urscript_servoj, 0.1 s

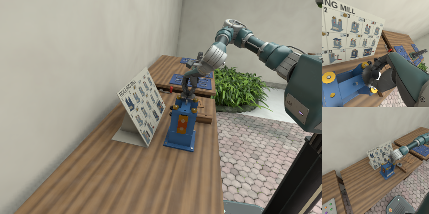R joints 114 46 -113 125 -108 101 -50, 470 -184 1009, 0 0 -100, 56 -83 0, 21, tips 13 29 124, 23 65 125, 6 66 125, -10 41 58, -21 41 53. Torso joints 684. Base. Camera 533 618 1362, 7 -87 -49, -99 -12 8
servoj([1.9882, 0.8059, -1.9771, 2.1777, -1.8812, 1.7573, -0.8648])
rq_move(199)
set_thumb([0.013, 0.029, 0.124])
set_index([0.023, 0.065, 0.125])
set_middle([0.006, 0.066, 0.125])
set_ring([-0.010, 0.041, 0.058])
set_little([-0.021, 0.041, 0.053])
set_torso([0.684])
set_base([0.000, 0.000, 0.0000])

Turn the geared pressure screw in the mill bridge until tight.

servoj([2.0379, 0.6483, -2.0596, 1.9894, -1.5844, 1.8405, -0.4588])
rq_move(237)
set_thumb([0.020, 0.066, 0.106])
set_index([0.021, 0.046, 0.118])
set_middle([0.005, 0.048, 0.117])
set_ring([-0.010, 0.041, 0.057])
set_little([-0.021, 0.040, 0.052])
set_base([0.000, 0.000, 0.0004])
